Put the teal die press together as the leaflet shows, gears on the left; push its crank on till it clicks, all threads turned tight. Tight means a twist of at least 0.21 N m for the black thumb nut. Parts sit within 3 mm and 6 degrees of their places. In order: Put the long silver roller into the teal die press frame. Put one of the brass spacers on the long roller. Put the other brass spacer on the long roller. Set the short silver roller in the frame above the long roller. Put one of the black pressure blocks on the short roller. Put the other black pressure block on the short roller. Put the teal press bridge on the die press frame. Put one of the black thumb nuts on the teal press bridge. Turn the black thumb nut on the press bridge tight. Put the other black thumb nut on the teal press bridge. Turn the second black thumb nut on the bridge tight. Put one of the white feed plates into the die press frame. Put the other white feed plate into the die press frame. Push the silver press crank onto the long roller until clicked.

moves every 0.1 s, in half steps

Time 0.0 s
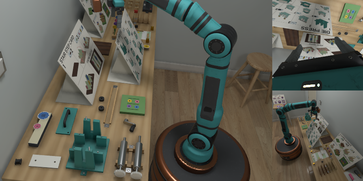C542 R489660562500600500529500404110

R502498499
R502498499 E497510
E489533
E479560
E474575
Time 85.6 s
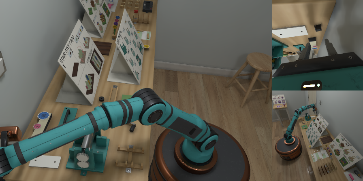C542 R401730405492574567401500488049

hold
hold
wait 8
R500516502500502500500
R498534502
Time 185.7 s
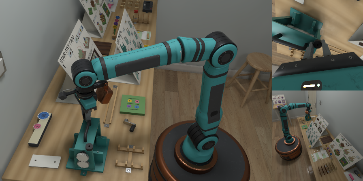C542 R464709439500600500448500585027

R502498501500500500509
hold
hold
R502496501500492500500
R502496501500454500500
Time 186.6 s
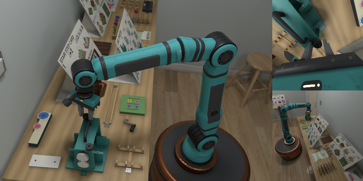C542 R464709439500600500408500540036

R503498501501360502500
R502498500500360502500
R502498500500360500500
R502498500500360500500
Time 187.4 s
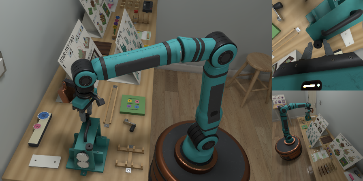C542 R464709439500600500467500406036

R503498501500360500500
R502498500500360500500
R502498500500360500500
R502498501500362500500
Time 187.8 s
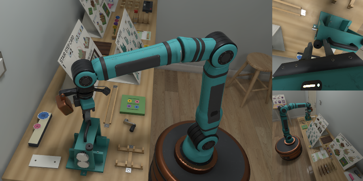C542 R464709439500600500547500412036

R502498501500362500500
R502496501500362500500
R500496500500360500500
R503496501500360500500
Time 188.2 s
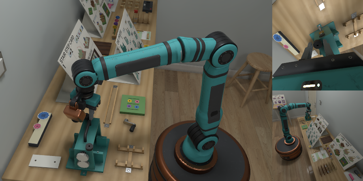C542 R464709439499600500596501474036

R502498499500360500500
R502498500500360500500
R502498500500362500500
R502498501502362501500
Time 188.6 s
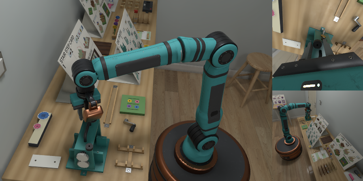C542 R464709439499600500585501553036

R502498501503362499500
R501498501503360500500
R500498500502368499500
R502498499500406500500
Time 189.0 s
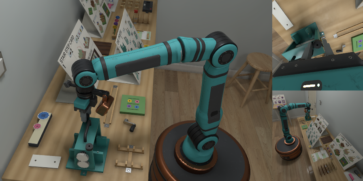C542 R464709439499600500520500598036

R502498500500450500500
hold
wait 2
R502496500500500500464
hold
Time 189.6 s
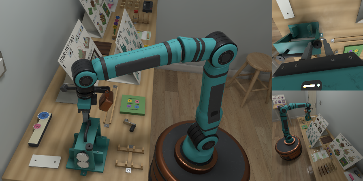C542 R464709439499600500498500600036

hold
R502498502
hold
hold
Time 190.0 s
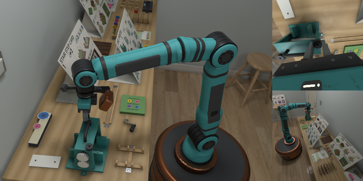C542 R464709439499600500497500600027

R502498502500508500500
R502498502500544500500
R502498502500586500500
R502498502500616500500
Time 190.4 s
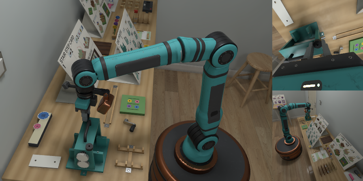C542 R464709439499600500527500596027

R502498502500628500500
R503498501498632501500
R501498502498632501500
R501498501499632501500
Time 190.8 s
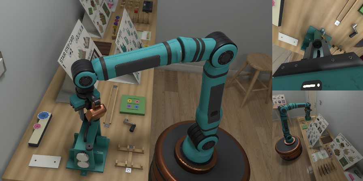C542 R464709439500600500586500551027

R502498501499632502500
R501498503499632502500
R501498502498634501500
R502498502498634502500
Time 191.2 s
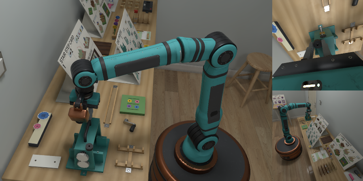C542 R464709439500600500597500476027

R502498502498632502500
R503498503501632502500
R504498502500632500500
R503498503500632500500
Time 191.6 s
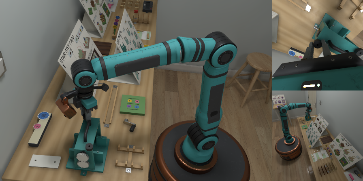C542 R464709439500600500553500415027

R503498502500632500500
R504498502500632500500
R504498501500632500500
R504498502500632500500
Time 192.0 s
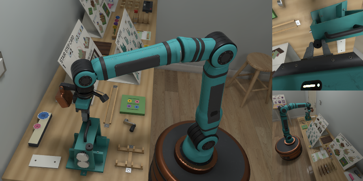C542 R464709439500600500478500402027

R504498502500632500500
R503498501500634500500
R503498501500634500500
R503498500498632501500
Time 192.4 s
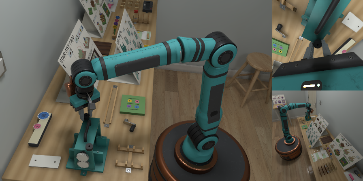C542 R464709439500600500416500446027

R503498500499632502500
R502498501499630502500
R502498501500632500500
R502498500500632500500
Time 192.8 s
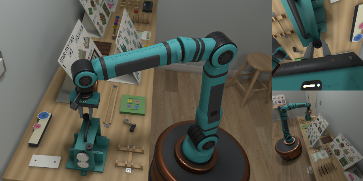C542 R464709439500600500402500520027

R502498502498626500500
R502498501498590501500
hold
R503498500500518500500
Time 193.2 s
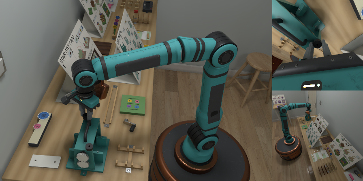C542 R464709439500600500422500562027

hold
hold
hold
R500498500500504500510
R500498500500502500509
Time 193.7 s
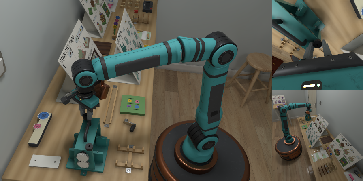C542 R464709439500600500423500563037

hold
R503498500
hold
hold
hold
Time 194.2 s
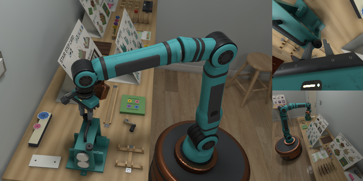C542 R464709439500600500423500564036

R501474502
R500450500500498500500
R493444495502486499500
R486456486502472499500
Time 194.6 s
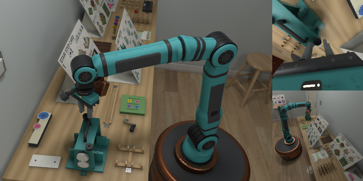C542 R464703439500600500422500562036

R477476480503462498500
R475486479502456499504
R474494478504454500500
R475498479504452500505
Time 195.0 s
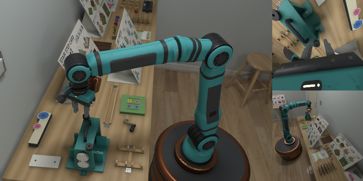C542 R460700435501600502409500541040

R473498479504452498500
R473496478502454499505
R472498477502454499500
R473498477502454502504
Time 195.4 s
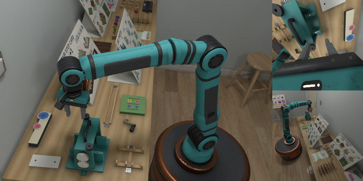C542 R455700431501600504401500515050

R474498477504452499500
R472500478504452500505
R472502478504452500500
R471504480504454502505
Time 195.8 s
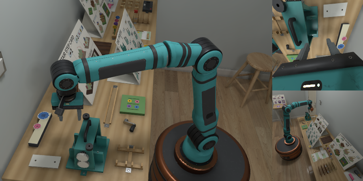C542 R450701427500600506401501486059

R473506478504454503500
R472510478504454503503
R473512478504454501500
R471514479504454501503
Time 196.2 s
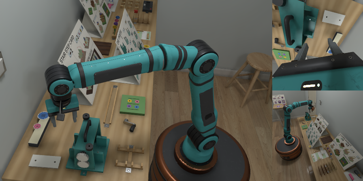C542 R445702424497600508408500460067

R472518479502452501500
R473520479501452503500
R471522478502452504500
R472524477503454502503
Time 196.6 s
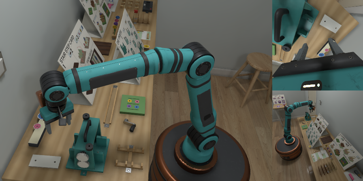C542 R440706420494599508423501436070

R471528476503454503500
R473528476503454503500
R471528477501454504500
R471528477501452504500
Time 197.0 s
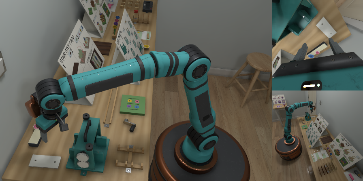C542 R435711416490599508444501417073

R470530477501452504500
R471530478502452503500
R472528478502454504500
R471530477501454504500
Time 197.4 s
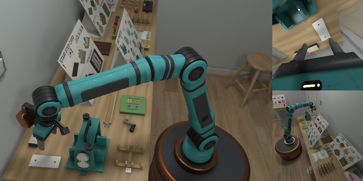C542 R429717411487599506469501405073

R472540478499456504500
R474550480499460504500
R481556487498472502500
R489554493
